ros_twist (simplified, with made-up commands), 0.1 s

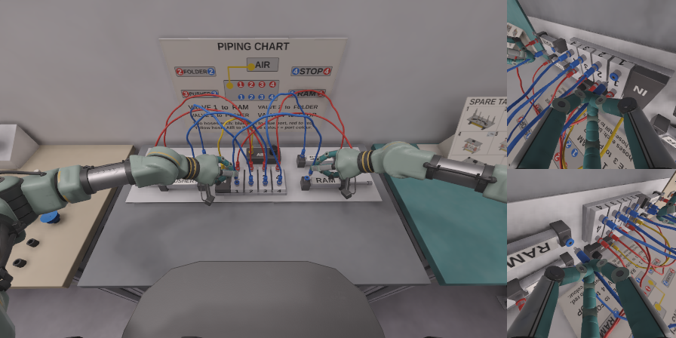R 557 -203 139, 45 62 -64, 34 54 77, 0, tips 0 -5 143, 7 0 148, -7 -1 148. L 536 66 136, 44 -63 -64, -37 52 -77, 0, tips 0 4 143, 7 -1 147, -7 -2 147. Base. Head 0 50. Camera 103 -1 671, 64 0 -77, 0 -100 0

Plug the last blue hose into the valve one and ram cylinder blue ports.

right_twist: {linear: {x: 0.000, y: 0.000, z: 0.000}, angular: {x: 0.00, y: 0.00, z: 0.00}}
right_gripper: {position: 0.044}
right_thumb: {thumb_x: 0.000, thumb_y: 0.000, thumb_z: 0.000}
right_index: {index_x: 0.000, index_y: 0.000, index_z: 0.000}
right_middle: {middle_x: 0.000, middle_y: 0.000, middle_z: 0.000}
left_twist: {linear: {x: 0.000, y: 0.000, z: 0.000}, angular: {x: 0.00, y: 0.00, z: 0.00}}
left_gripper: {position: 0.039}
left_thumb: {thumb_x: 0.000, thumb_y: 0.000, thumb_z: 0.000}
left_index: {index_x: 0.000, index_y: 0.000, index_z: 0.000}
left_middle: {middle_x: 0.000, middle_y: 0.000, middle_z: 0.000}
cmd_vel: {linear: {x: 0.000, y: 0.000}, angular: {z: 0.00}}
head: {pan: 0.00, tilt: 0.00}
